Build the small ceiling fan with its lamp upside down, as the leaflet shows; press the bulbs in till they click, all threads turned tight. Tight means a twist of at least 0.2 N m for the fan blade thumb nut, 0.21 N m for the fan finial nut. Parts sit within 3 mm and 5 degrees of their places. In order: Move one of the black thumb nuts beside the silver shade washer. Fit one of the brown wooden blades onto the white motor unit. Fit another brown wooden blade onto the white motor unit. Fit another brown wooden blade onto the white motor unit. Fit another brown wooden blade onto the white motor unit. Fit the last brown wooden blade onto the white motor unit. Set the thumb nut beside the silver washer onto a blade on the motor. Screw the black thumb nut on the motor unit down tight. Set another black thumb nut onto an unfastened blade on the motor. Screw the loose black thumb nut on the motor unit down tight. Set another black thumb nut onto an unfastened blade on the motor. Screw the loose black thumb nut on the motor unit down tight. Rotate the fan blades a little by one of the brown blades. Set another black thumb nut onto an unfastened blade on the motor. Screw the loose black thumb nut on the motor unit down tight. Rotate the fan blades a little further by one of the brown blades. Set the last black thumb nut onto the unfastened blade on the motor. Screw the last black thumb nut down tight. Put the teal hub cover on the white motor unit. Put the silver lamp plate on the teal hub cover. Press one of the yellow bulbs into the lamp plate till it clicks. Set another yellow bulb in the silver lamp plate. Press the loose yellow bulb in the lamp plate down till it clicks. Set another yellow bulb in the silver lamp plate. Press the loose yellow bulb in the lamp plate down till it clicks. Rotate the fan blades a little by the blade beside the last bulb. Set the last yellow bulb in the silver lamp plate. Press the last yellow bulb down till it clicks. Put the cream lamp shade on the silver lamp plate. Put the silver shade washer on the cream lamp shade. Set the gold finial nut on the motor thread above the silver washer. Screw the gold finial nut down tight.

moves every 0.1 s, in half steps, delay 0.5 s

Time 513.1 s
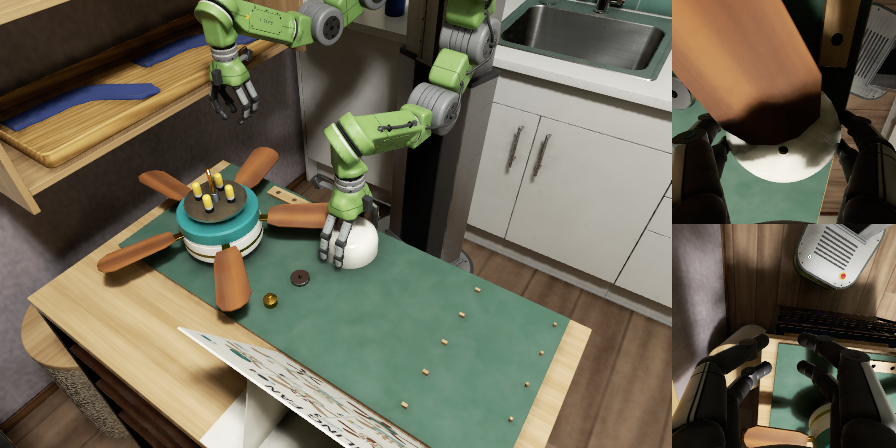C544 R435662521500600500589500454031t518476646i518523646m482523646r482477646e488626570 L503688434500600500558500582120t519568646i518432647m482432647r482567646e551645491

Lt500501500i500501500m500501500r500497501
Lt500496502i500508502m500509502r500489502
Lt500491502i500517502m500517502r500482502
Lt500487502i500521502m500521502r500478502
hold
Li500519502
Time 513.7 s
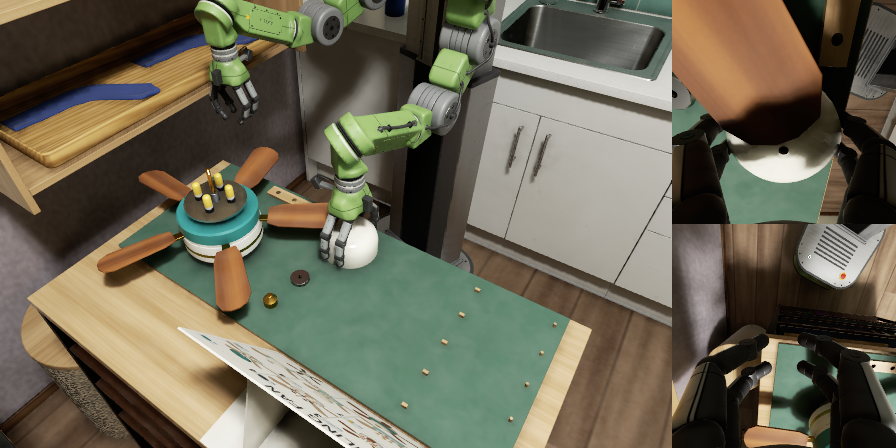C544 R435662521500600500589500454031t518476646i518523646m482523646r482477646e488626570 L503688434500600500558500582112t519563646i518435647m482436647r482563646e551645491

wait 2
L504494498
L505490491
L511490476
L519494463
L524496454
L524496454
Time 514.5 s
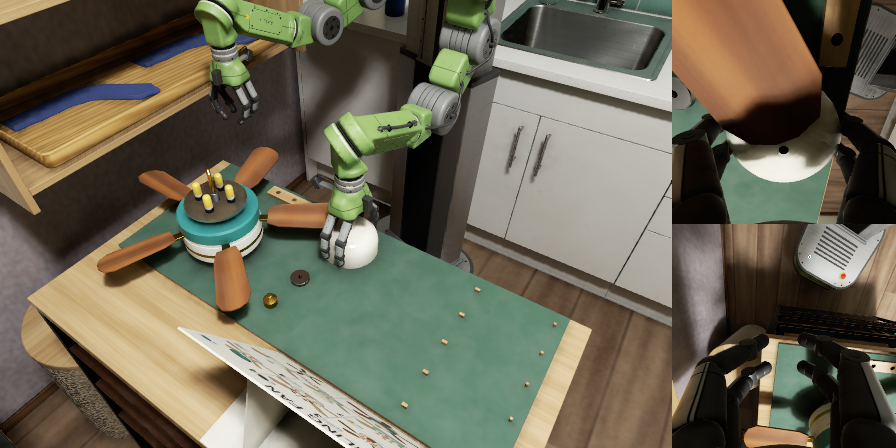C544 R435662521500600500589500454031t518476646i518523646m482523646r482477646e488626570 L504688434500600500558500582108t519562647i518438647m482438647r482561647e551645491

L520496461
L515496469
L510490483
L503482495
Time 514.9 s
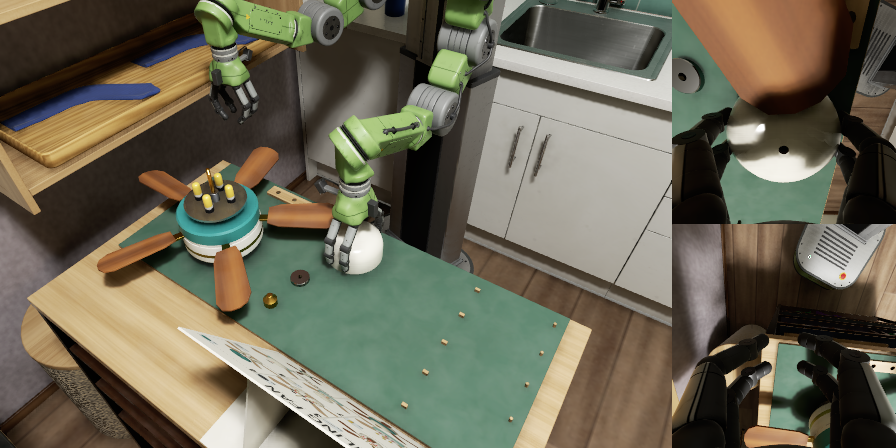C544 R435662521500600500589500454031t518476646i518523646m482523646r482477646e488626570 L506686427500600500558500582108t519562647i518438647m482438647r482561647e550643488

L490470497
L480460491
L463452481500502500500
L447446472
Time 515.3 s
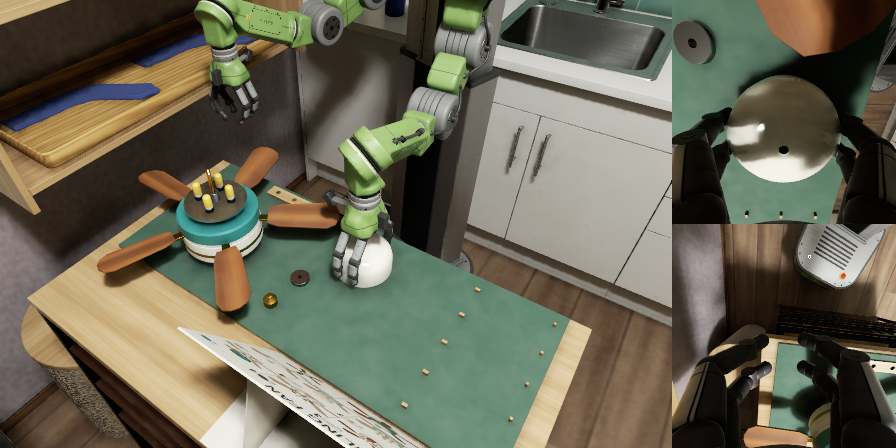C544 R435662521500600500589500454031t518476646i518523646m482523646r482477646e488626570 L510686419500600500558500582108t519562647i518438647m482438647r482561647e550642483

L434442467
L423440470499502502500
L418436478e443440458
L418434490497502501500
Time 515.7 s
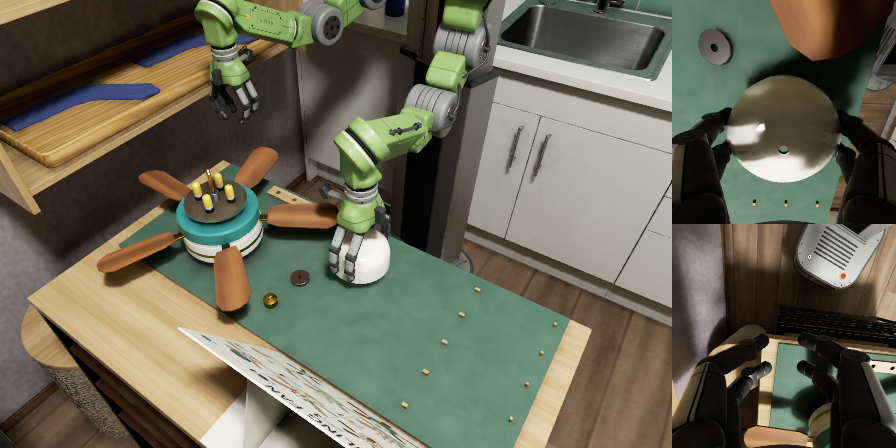C544 R435662521500600500589500454031t518476646i518523646m482523646r482477646e488626570 L508681418500600500558500582108t519562647i518438647m482438647r482561647e548639480

L422432508
L426432525499502502500
L430430538499502502500
L435432553500502500500
